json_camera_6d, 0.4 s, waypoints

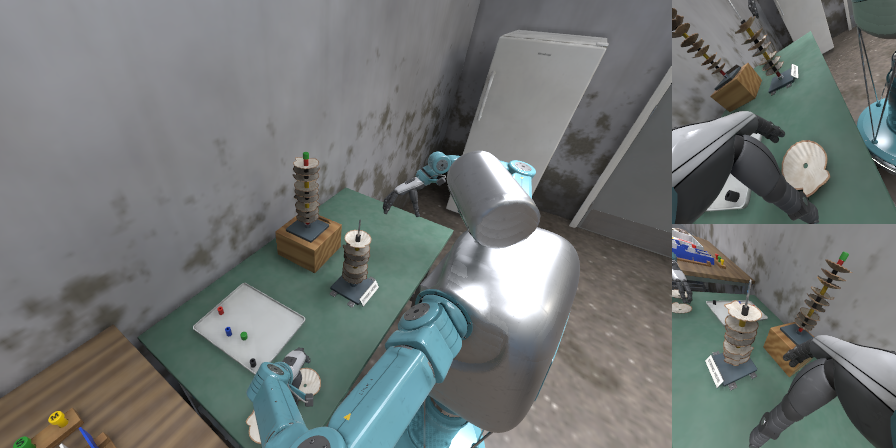R 247 -44 1153, -8 94 34, -99 -12 9, 96, tips 15 -13 123, 24 106 124, 7 106 125. L -98 430 843, 9 79 61, -14 61 -78, 96, tips 15 13 123, 24 -106 124, 7 -107 126. Base. Camera 930, 4 -79 -61
{"right": {"position": [0.247, -0.044, 1.153], "rotation": [-0.127, 0.334, -0.934, -0.989, -0.118, 0.092], "gripper": 0.096, "thumb": [0.015, -0.013, 0.123], "index": [0.024, 0.106, 0.124], "middle": [0.007, 0.106, 0.125]}, "left": {"position": [-0.098, 0.430, 0.843], "rotation": [0.986, 0.019, -0.167, -0.144, 0.611, -0.778], "gripper": 0.096, "thumb": [0.015, 0.013, 0.123], "index": [0.024, -0.106, 0.124], "middle": [0.007, -0.107, 0.126]}, "base": [0.000, 0.000, 0.000]}

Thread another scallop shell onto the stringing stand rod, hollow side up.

{"right": {"position": [0.247, -0.044, 1.153], "rotation": [-0.127, 0.334, -0.934, -0.989, -0.118, 0.092], "gripper": 0.096, "thumb": [0.015, -0.012, 0.123], "index": [0.024, 0.106, 0.124], "middle": [0.006, 0.106, 0.125]}, "left": {"position": [-0.091, 0.458, 0.884], "rotation": [0.986, 0.019, -0.167, -0.144, 0.611, -0.779], "gripper": 0.096, "thumb": [0.015, 0.012, 0.123], "index": [0.024, -0.106, 0.125], "middle": [0.007, -0.107, 0.125]}, "base": [0.000, 0.000, 0.000]}
